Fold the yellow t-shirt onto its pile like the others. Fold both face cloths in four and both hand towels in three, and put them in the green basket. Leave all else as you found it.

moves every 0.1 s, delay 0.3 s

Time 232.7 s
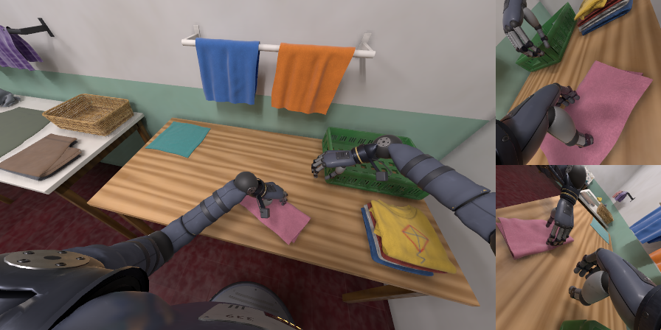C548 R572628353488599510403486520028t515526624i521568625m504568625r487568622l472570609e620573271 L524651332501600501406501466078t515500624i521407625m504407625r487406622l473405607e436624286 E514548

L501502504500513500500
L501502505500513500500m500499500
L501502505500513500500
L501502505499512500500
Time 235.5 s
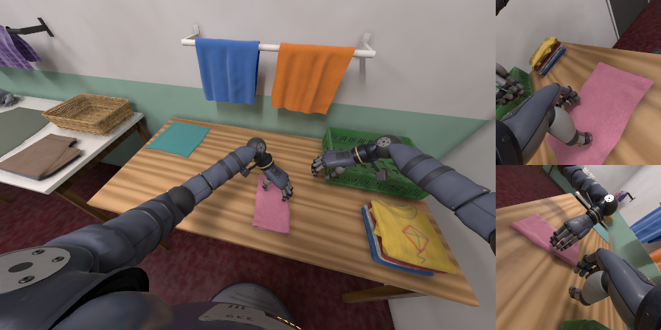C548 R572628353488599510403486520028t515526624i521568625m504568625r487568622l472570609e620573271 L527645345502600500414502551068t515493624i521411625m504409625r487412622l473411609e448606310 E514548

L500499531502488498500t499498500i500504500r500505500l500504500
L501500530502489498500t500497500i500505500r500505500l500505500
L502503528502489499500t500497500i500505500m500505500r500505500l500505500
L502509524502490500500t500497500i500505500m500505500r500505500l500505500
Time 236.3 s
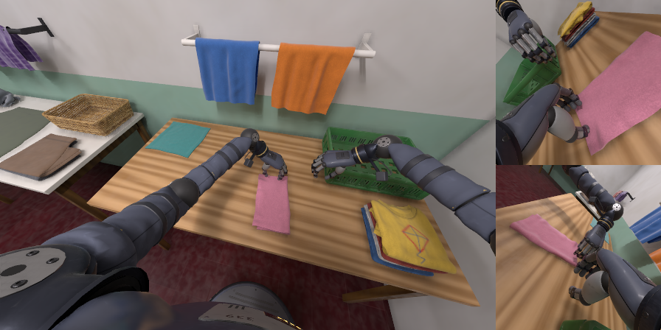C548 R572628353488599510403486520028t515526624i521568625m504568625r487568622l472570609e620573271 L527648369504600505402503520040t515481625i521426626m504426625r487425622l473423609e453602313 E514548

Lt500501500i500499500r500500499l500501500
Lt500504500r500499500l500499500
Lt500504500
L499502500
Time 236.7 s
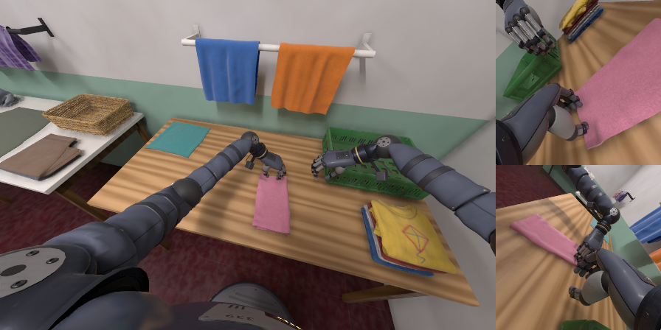C548 R572628353488599510403486520028t515526624i521568625m504568625r487568622l472570609e620573271 L527651370504600506402503519034t515477624i521428625m504427625r487429622l472427609e454602313 E514548

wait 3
L500502500
L500503500t500502501
Lt500498500i500502500m500503500r500503500l500503500
Lt500495500m500501500r500506500l500505500
Lt501488497i500506499m500503499l500505500
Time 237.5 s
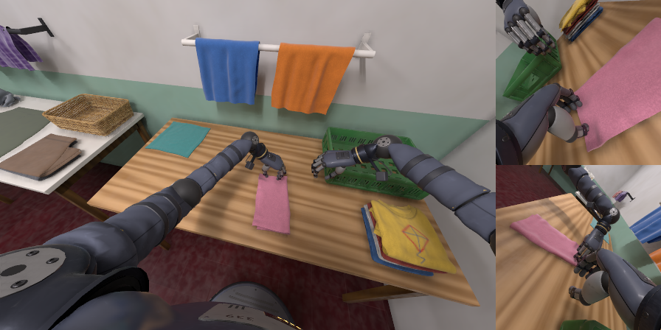C548 R572628353488599510403486520028t515526624i521568625m504568625r487568622l472570609e620573271 L527651370504600506402503519037t515479624i521427625m504427625r487427622l472425609e454602313 E514548

Lt502482496i500509498m500504499r500504500l500504500
Lm500504499l500503500
Lt501491498i500506499m500504500r500502500l500503500
L500502500t500495499i500505500m500503500r500503500l500503500
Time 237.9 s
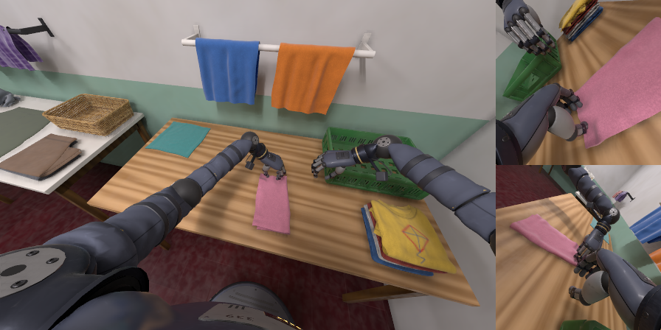C548 R572628353488599510403486520028t515526624i521568625m504568625r487568622l472570609e620573271 L527651370504600506402503519022t516469622i521432624m504430624r487432622l472430609e454602313 E514548

L499503500t500495499i500505499m500503500r500503500l500503500
Li500505499m500503500r500504500l500503500
Lt500499500i500503500l500503500
L499503500500500500500t500499500i500503500
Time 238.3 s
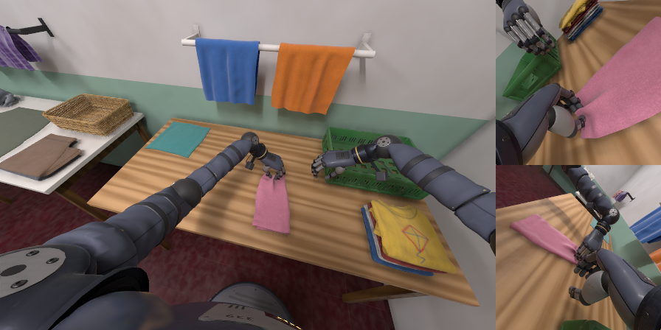C548 R572628353488599510403486520028t515526624i521568625m504568625r487568622l472570609e620573271 L527651370505600506402503519011t516462621i521437624m504434624r487436622l472434609e454602313 E514548

Lt500494499i500506499m500503500r500502500l500502500
Lt500493498m500504499
Lt500493498i500506499r500502500l500502500
Lt500492497i499507498m500504499r500502500
Ll500502500
Li500507498
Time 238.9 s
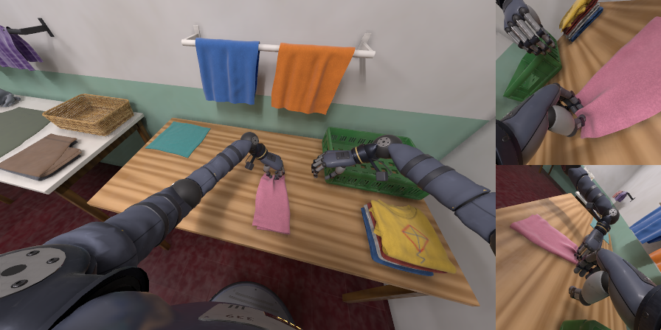C548 R572628353488599510403486520028t515526624i521568625m504568625r487568622l472570609e620573271 L527651370505600506402504519008t516461622i521438625m504438624r487440622l472438609e454602313 E514548

Li500507498r500501500
L499503500
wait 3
L499504500
hold
hold
L499496499502499500500
L498491497505499500500
L498485494508498499500i500507498l500501500
L498479490511498498500t500492498m500502500
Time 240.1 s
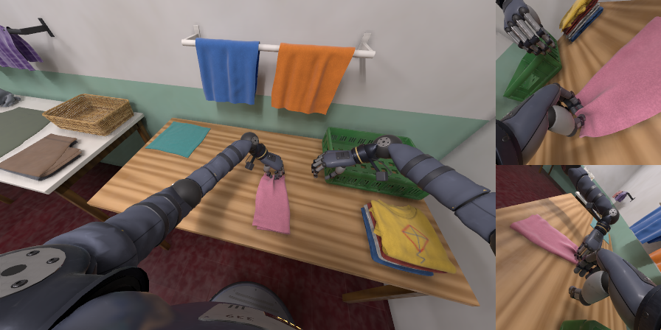C548 R572628353488599510403486520028t515526624i521568625m504568625r487568622l472570609e620573271 L527651370505600506402504519006t516460622i521439624m504439624r487442622l472440609e453603313 E514548

L498478487513499498500
L498479486514499498500i500507498m500503499r500501500
L497481484515500497500t500491497i499508498r500502500l500501500
L497484483514501497500m500503499
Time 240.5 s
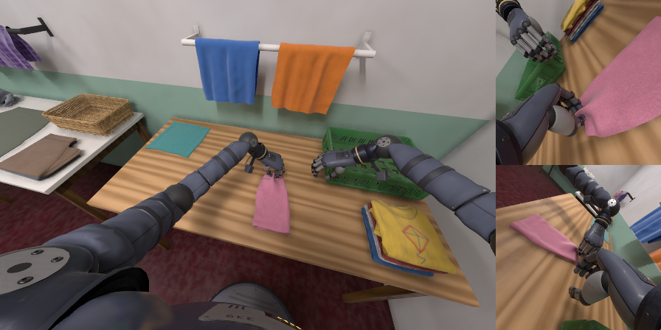C548 R572628353488599510403486520028t515526624i521568625m504568625r487568622l472570609e620573271 L526644367506598521401503516006t516460622i521439624m504439624r487442622l472441609e444607309 E514548

L497489486511500498500
L498493490507500499500t501490497i500508498
L500497495503500499500m500503499l500501500
L500499499t501490496i500509497m500504499r500501500
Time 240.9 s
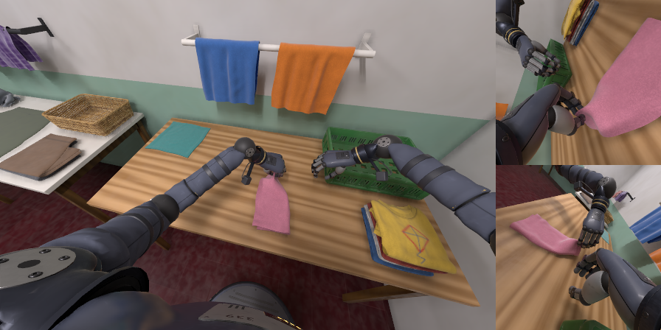C548 R572628353488599510403486520028t515526624i521568625m504568625r487568622l472570609e620573271 L526635361510591541401503517005t516460622i520440625m504440624r487444622l472442609e435612303 E514548

Lt501489496l500502500
Lr500501500
Li500509497r500501500
Lm501504499
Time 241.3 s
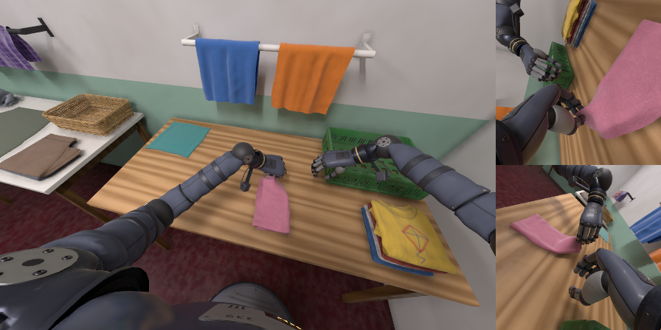C548 R572628353488599510403486520028t515526624i521568625m504568625r487568622l472570609e620573271 L525634359511588546401503517004t516460623i521440625m504441624r487444622l472443609e434612302 E514548

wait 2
Li499510497
L500499499501500500500
L500497494504500500500r500501500
L498494488507500499500t501488496
L496492481511500498500
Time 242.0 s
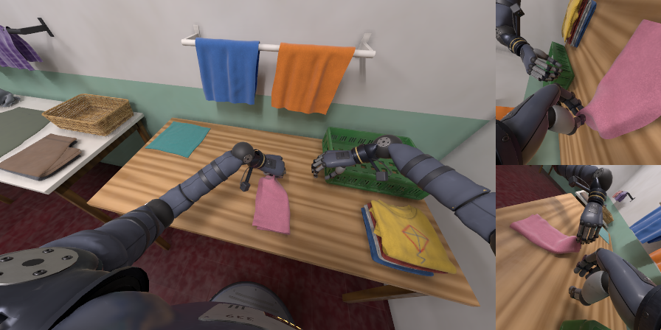C548 R572628353488599510403486520028t515526624i521568625m504568625r487568622l472570609e620573271 L525634359511588546401503517004t516460623i521440625m504441625r487446622l472444609e434612302 E514548

L496491476514501498500l501501500
L496492473516501497500m500504498
L495495473516500497500t501487495
L496499473516500497500
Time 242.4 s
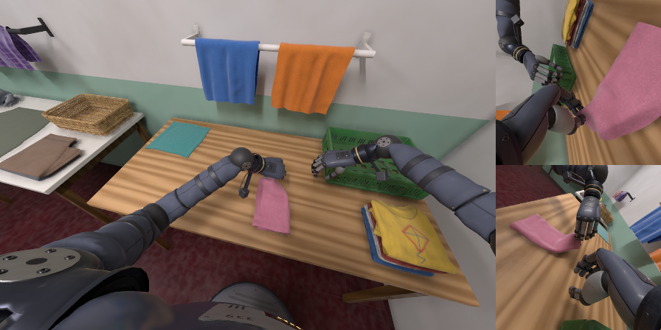C548 R572628353488599510403486520028t515526624i521568625m504568625r487568622l472570609e620573271 L524631353512581557402502517004t516460623i521441625m504441625r487446622l472444609e428616296 E514548

L496502474517500497500
L495505473517500497500
L495508473516500497500
L495511473516500498500
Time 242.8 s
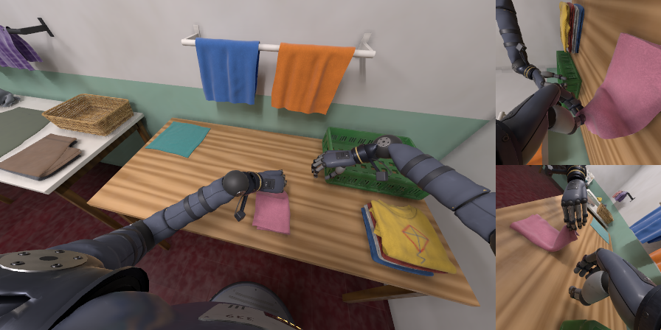C548 R572628353488599510403486520028t515526624i521568625m504568625r487568622l472570609e620573271 L523629342516564575402502519004t516460623i521441625m504442625r487446622l473445609e421622283 E514548

L495513474517500498500
L496513476517500497500
L496514479516500497500
L497516480517500497500
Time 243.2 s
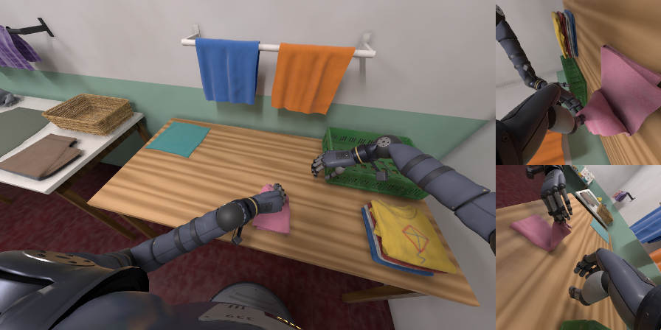C548 R572628353488599510403486520028t515526624i521568625m504568625r487568622l472570609e620573271 L521632330518543589402501519004t516460623i521441625m504442625r487446622l473445609e417627263 E514548

L497518482517500497500
L497520482517500497500
L497521483516500498500
L498518486512500499500
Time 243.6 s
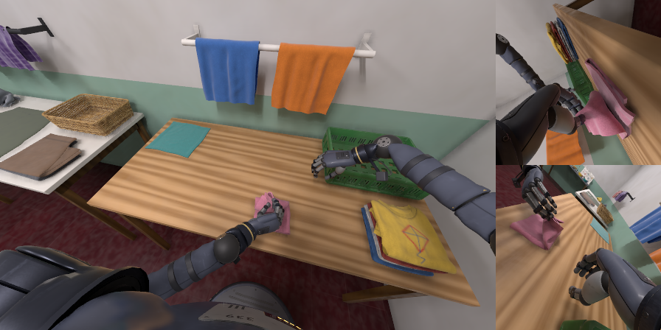C548 R572628353488599510403486520028t515526624i521568625m504568625r487568622l472570609e620573271 L520637321519518596402501519004t516460623i521441625m504442625r487446622l473445609e419628237 E514548

L499513491509500499500
L499507496
hold
hold
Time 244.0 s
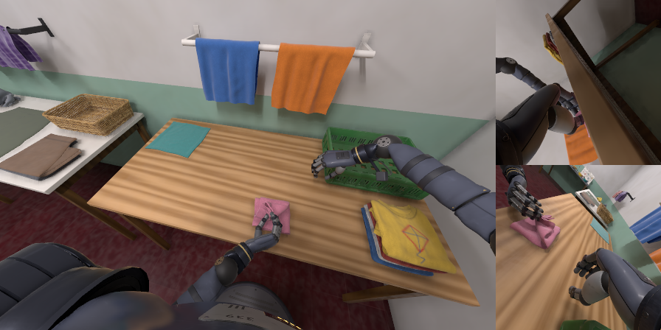C548 R572628353488599510403486520028t515526624i521568625m504568625r487568622l472570609e620573271 L518645315520497598402499520004t516460623i521441625m504442625r487446622l473445609e435625214 E514548

hold
L500501498500500499500
L501503496
L501504495
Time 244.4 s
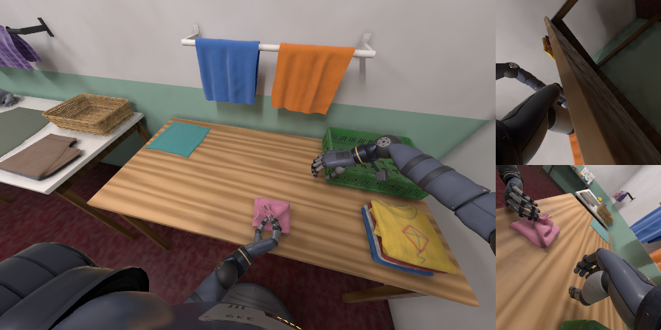C548 R572628353488599510403486520028t515526624i521568625m504568625r487568622l472570609e620573271 L518646314520495598402499520004t516460623i521441625m504442625r487446622l473445609e436625213 E514548

L500503495
L500502497500500499500
hold
hold
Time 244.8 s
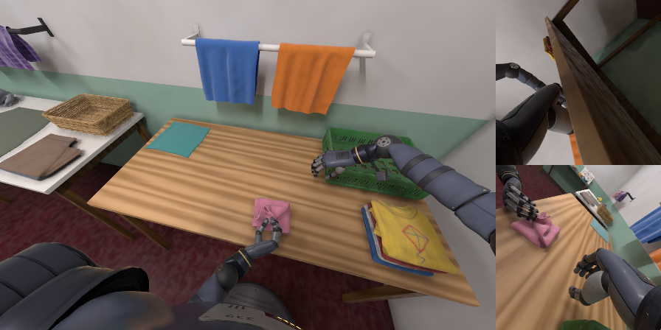C548 R572628353488599510403486520028t515526624i521568625m504568625r487568622l472570609e620573271 L519647312520495598402500520003t515460623i521441625m504442625r487446622l473445609e437624211 E514548

hold
L502500500t501491496i500508497m500502499r500498500l499498500
L503499499t500503499i500498499m500495500r500490501l499491501
Lt500516501i500488500m500486500r500483500l498483501
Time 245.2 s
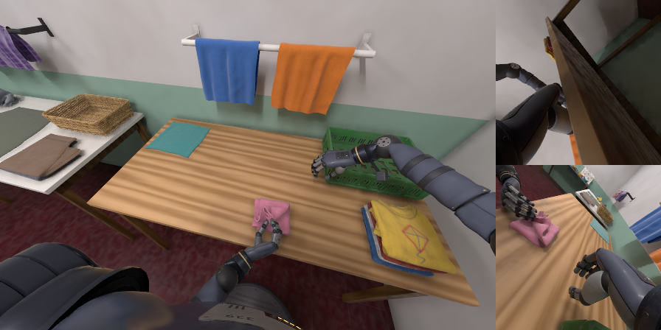C548 R572628353488599510403486520028t515526624i521568625m504568625r487568622l472570609e620573271 L519647312519494598402501519003t515460623i521441625m504442625r487446622l473445609e438624210 E514548

L501500500t500520502i500485501m500485501r500482500l500482500
Lt500519502i500487501m500489501r500488499
Lt500509500i500494500m500495500r500494500l501493499
Lt500503500
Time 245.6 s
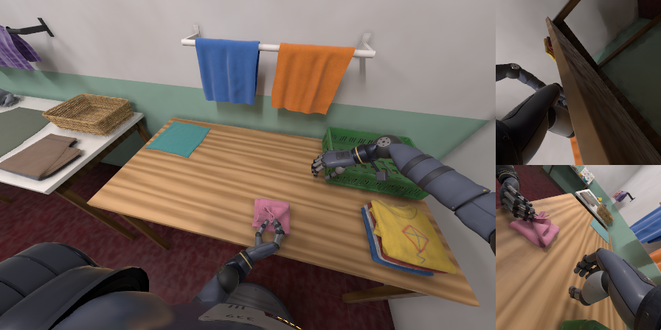C548 R572628353488599510403486520028t515526624i521568625m504568625r487568622l472570609e620573271 L520647312519494598402501520028t515473624i521431625m504430625r487431622l471429610e439624210 E514548

Lr500499500
hold
hold
L499500496r500499500
L498499492t500501500i500499500m500499500r500498500l500499500
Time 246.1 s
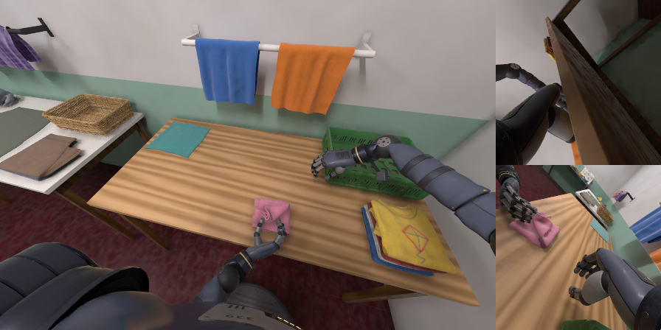C548 R572628353488599510403486520028t515526624i521568625m504568625r487568622l472570609e620573271 L520647312519494598402501520042t515482624i521425625m504425625r487425622l472422609e439624211 E514548

L498498487
L498497483499500501500t500502500i500498500m500498500l500498500
L497497482r500499500
L497498483
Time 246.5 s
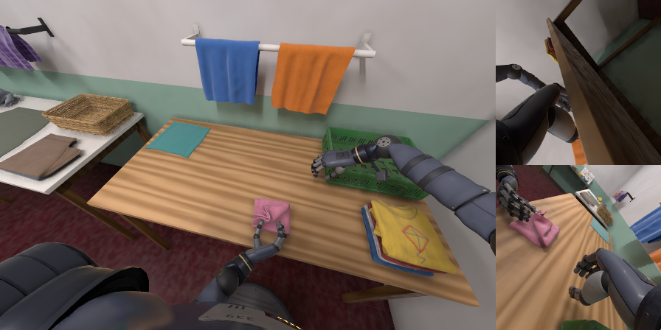C548 R572628353488599510403486520028t515526624i521568625m504568625r487568622l472570609e620573271 L519647309519495598402500520043t515482624i521424625m504424625r487423622l472421609e438623207 E514548

L498498487499500500500
L499499492
L499499496
hold
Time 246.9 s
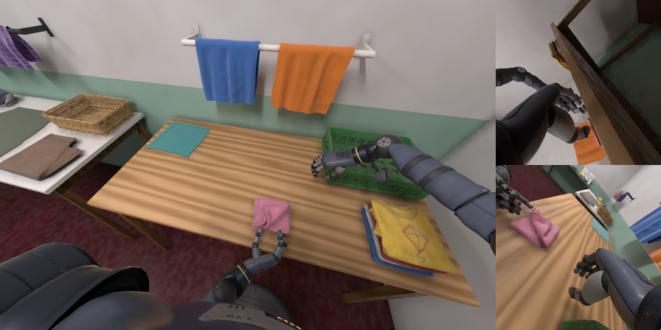C548 R572628353488599510403486520028t515526624i521568625m504568625r487568622l472570609e620573271 L518646301520496598402500520046t515484624i521423625m504423625r487422622l472420609e437619201 E514548

hold
hold
R495499496499500500500r500501500l501501500 L494494502497500501500t500501500i500499500m500499500r500499500l500499500
R489498492499501499500t500499500i500501500m500501500l501502500 L486487504493500501500t500502500i500498500m500498500r500498500l500498500
R482497489499501498500r500501500 L478481507489500502500
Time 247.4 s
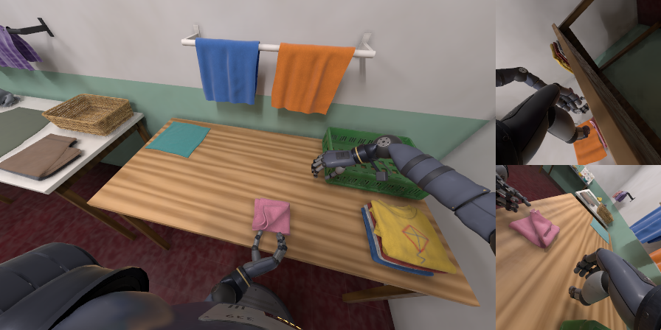C548 R572628353488599510403486520028t515526624i521568625m504568625r487568622l472570609e620573271 L518646300520497598402500520046t515484624i521423625m504423625r487422622l472420609e437618200 E514548

R477497486498501498500t500498500i500502500m500501500r500501500 L473477509487500502500t500502500i500498500m500498500r500498500l500498500
R475498486498501497500i500501500m500501500r500501500 L472479510486500502500r500498500
R474499486498501497500i500501500m500501500r500502500l500501500 L473484511485499503500t500502500i500498500m500498500r500498500l500498500
R473500486498502498500 L475488512485499503500t500502500r500498500
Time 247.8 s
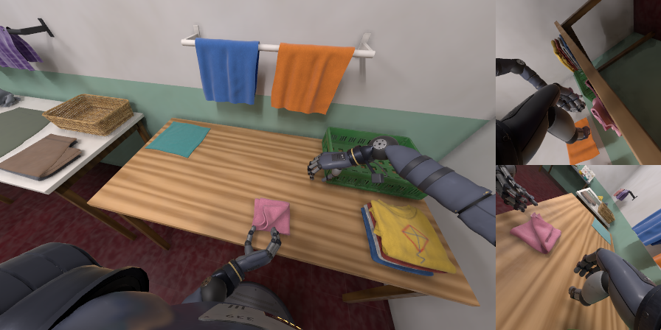C548 R565627348490599508403489522030t515525624i521569625m504569625r487570622l473572609e622572269 L509639303519512597402500520050t515486624i521421625m504420625r487420622l472418609e415618212 E514548

R472501486498502498500t500499500i500501500m500501500l500502500e499494504 L477490513485499502500t500503500i500497500m500498500r500498500l501498500
R470502486497502497500 L477491515485498502500i500498500
R468502487497503497500t500498500i500501500m500501500r500501500 L477492516485498502500t500502500i500498500m500498500r500498500l500498500
R468504488498503497500i500501500 L478493516485499502500m500498500
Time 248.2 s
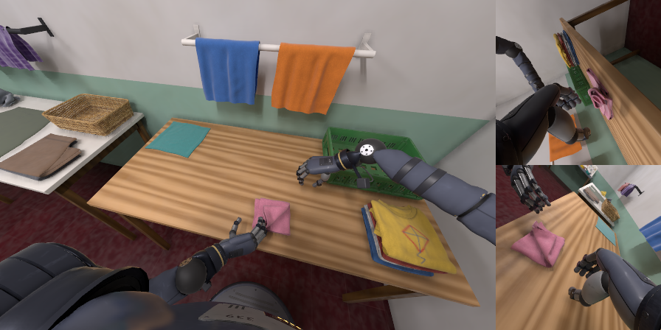C548 R553627341495600505403494524032t515524624i521570625m504570625r487571622l473573609e622570270 L498633308518535592402501518054t515488625i521419625m504418625r487418622l472416609e394613235 E514548

R469504488498502497500i500501500m500501500l500501500 L479494517485499503500t500502500i500498500m500497500r500497500l500498500
R470505488497502498500i500501500 L480495517485498503500m500498500
R471505489498503498500m500501500r500501500 L480495517485498502500t500503500i500497500m500497500r500497500l500499500
R474506489498503497500 L479497517485498502500m500498500l500498500
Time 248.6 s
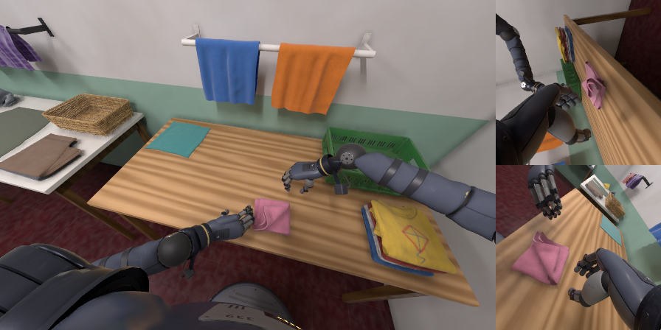C548 R539628335500600502404499528035t515522624i521572625m504571625r487572622l473574609e618569275 L488631315514556582401502516058t515490625i521416625m504416625r487416622l472413609e382602254 E514548

R476507490498502497500 L479499517485498502500t500503500i500497500m500497500r500497500l501499500
R478508491499501497500e487500513 L480500516485498502500l500499500
R479510491499501497500e488500512 L480501517484498502500t500504500i500497500m500497500r500497500l500497499
R480512491499502498500 L480502517484498501500
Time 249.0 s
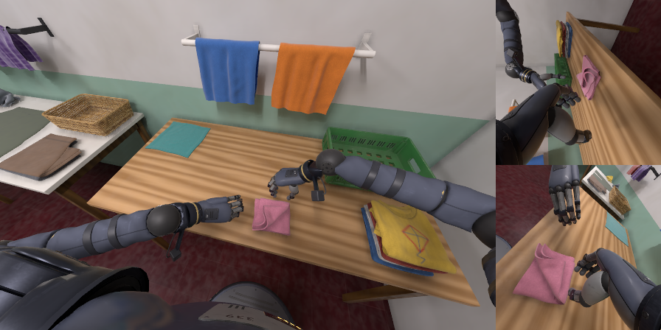C548 R528631330504600498405504532035t515522624i521572625m504572625r487573622l473575609e613570280 L478631321510574567401502512064t515493625i521413625m504413625r487412622l472411609e375587268 E514548

R482513492499502498500 L481503516485498501500i500497500m500498500r500498500l500497499
R487510494500501498500 L485503512489498501500
R492507496500500498500 L491502507493498500500
L496501503496499500500
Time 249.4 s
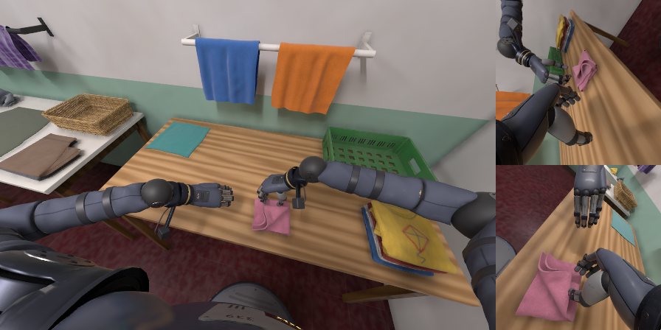C548 R519636326508600496406509534035t515522624i521572625m504572625r487573622l473575609e607571285 L469632328506587548400502509071t515496625i521410625m504410625r487410622l472408608e372575274 E514548

R500501499
hold
R500500500
hold
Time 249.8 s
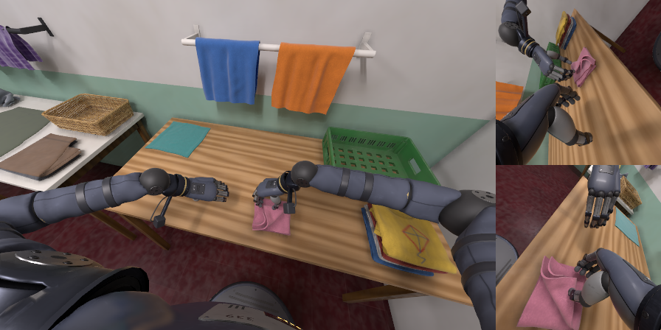C548 R517638325510599496407510534035t515522624i521572625m504572625r487573622l473575609e606572286 L466633330506590542400503507072t515497625i521409625m504410625r487409622l472407608e372574275 E514548

R498502501499500498500
R497505502498499495500
R496508503497498492500
R496511504496498490500
R498514503497498491500
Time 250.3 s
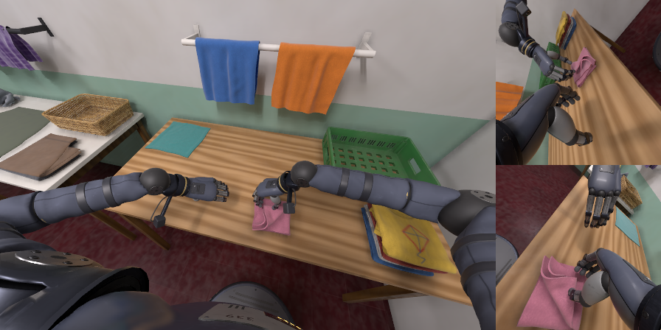C548 R516639325512599495407513534035t515522624i521572625m504572625r487573622l473575609e603572288 L466632330506590542400503507072t515497625i521409625m504410625r487409622l472407608e372574275 E514548

R499514501498499493500
R500512499498500495500
R501508500499500497500
R500504500
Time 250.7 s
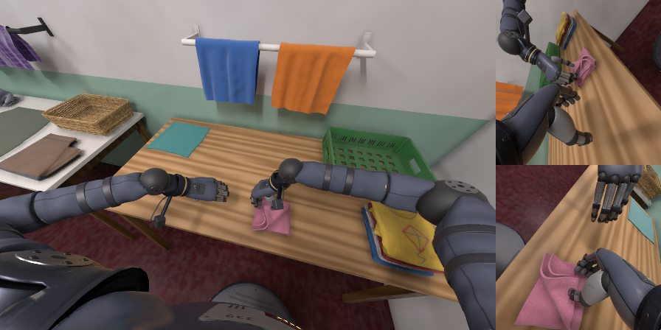C548 R516644326525596491409527530035t515522624i521572625m504572625r487573622l473575609e596572293 L466633330506590542400503507072t515497625i521409625m504410625r487409622l472407608e372574275 E514548

hold
hold
hold
R502501500t501502500i500499500m500499500r500494500l500494500
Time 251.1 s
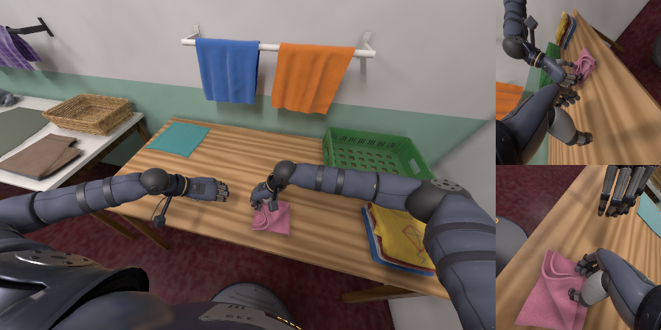C548 R516647326529595490410531530035t515522624i521572625m504572625r487573622l473575609e594573293 L466633330506590542400503507072t515497625i521409625m504410625r487409622l472407608e372574275 E514548

R504502499t501508499i500496499m500498499
R505502499t501514497i500493499m500496499
R505502499t501514497i500492499m500496499r500497500l500498500
R505501499t501510498i500494499m500496500l500498500
R504501499t501507499i500495499m500496500r500497500l500497500
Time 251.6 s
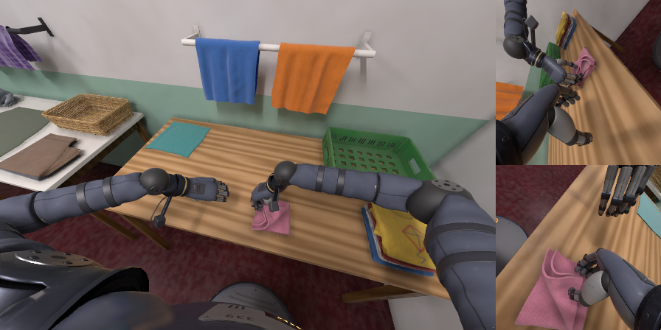C548 R517647326529595490410530530029t515526624i521570625m504571625r487568622l473569609e595573293 L466633330506590542400503507072t515497625i521409625m504410625r487409622l472407608e372574275 E514548

Rt500505499i500496499m500496500r500497500l500497500
Rt500505499i500495500m500496500r500496500l500496500
R501500500t500505499
Rt500506498i500495499m500497499r500497500l500497500
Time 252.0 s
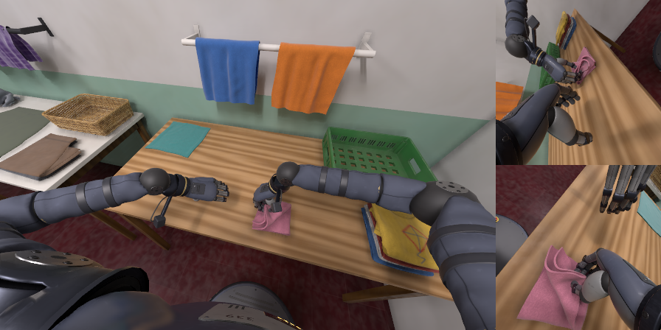C548 R518647326529595490410530530012t516537622i521563624m504566624r487565622l473567609e596573292 L466633330506590542400503507072t515497625i521409625m504410625r487409622l472407608e372574275 E514548

Rt500507498i500495498m500496499r500497500l500497500
Rr500497500
hold
Ri499495499l500499500
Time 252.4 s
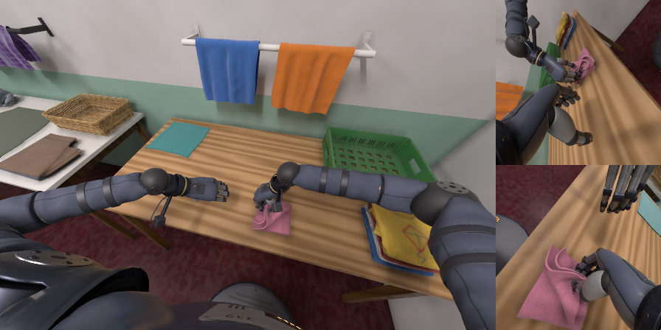C548 R519647326529595490410530530008t516539622i521561624m504563624r487561622l473563609e596573292 L466633330506590542400503507072t515497625i521409625m504410625r487409622l472407608e372574275 E514548

Rr500499500
Rt500507498
Ri500494499m500497500r500499500l500499500
hold
Rt501508497m500496499r500498500l500499500
R502498498501501502500t501509497i500493498m500496499l500498500
R503496497502503504500
R505493495503505507500r500499500e517498489
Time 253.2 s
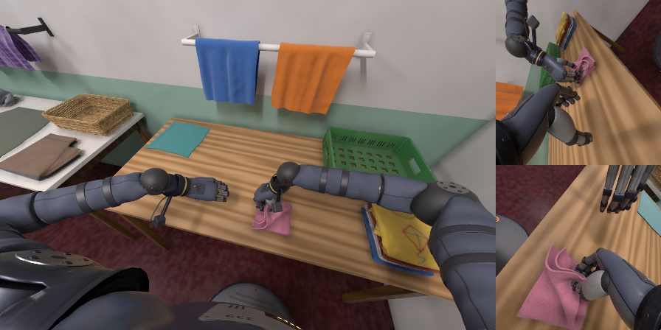C548 R519647326529595490410530530007t516539622i521560625m504561625r487558622l472560609e596573292 L466633330506590542400503507072t515497625i521409625m504410625r487409622l472407608e372574275 E514548

R507491494504505509500m500496499r500499500
R508490493505506510500
R507491493504506510500t501510497
R505493495503504507500r500499500
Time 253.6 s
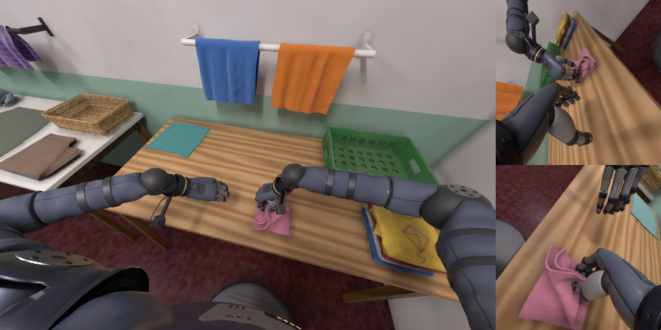C548 R520645324521598492409522536006t516539622i521560625m504560625r487557622l472558609e603573287 L466633330506590542400503507072t515497625i521409625m504410625r487409622l472407608e372574275 E514548

R503495497502503504500i499492497l500499500
Rm500496498
R500500500500500501500r500499499
hold
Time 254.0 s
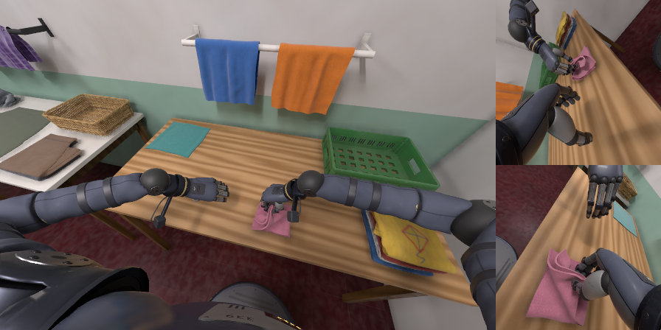C548 R522642322508600497410509543006t516540622i521560625m504560625r487556622l472558609e611574281 L466633330506590542400503507072t515497625i521409625m504410625r487409622l472407608e372574275 E514548

hold
hold
R502500499i500492498
R503501498t501504499i500496499m501498499r500503501l500503500
